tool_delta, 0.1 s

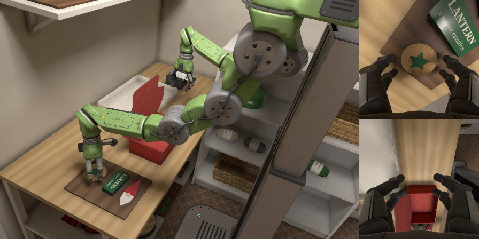R 91 652 1184, 0 100 0, 91 0 -42, 59, tips 18 -38 147, 18 38 146, -18 38 146, -18 -38 146. L -233 811 730, 0 100 1, 31 1 -95, 97, tips 19 56 146, 18 -57 147, -18 -57 147, -18 56 147. Base. Camera 854, 8 59 81, 99 -13 0

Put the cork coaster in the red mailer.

R500500500500500500501t500500500i500500500m500500500r500500500 L500500516500500500489t500491500i500506500m500506500r500495500 B500500500
